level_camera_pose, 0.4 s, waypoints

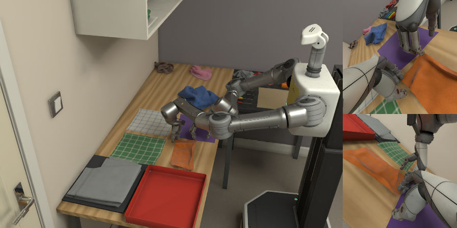R 170 1153 1610, 2 100 1, -99 2 10, 54, tips 13 16 134, 25 86 136, 6 86 135, -11 86 132. L 20 1166 1613, -13 98 -15, -38 -18 -91, 27, tips 15 -30 135, 26 -76 137, 6 -71 135, -11 -71 132. Base. Camera 1195, 0 53 85, 100 0 0
R542788653502600501401502510054t500500500i500500500m500500500r500500500 L505792653487598485462482409027t500500500i500500500m500500500r500500500 B500500500

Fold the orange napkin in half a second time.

R539780649501600500407501464053 L504783650494600494470492405025i499505499r500499500
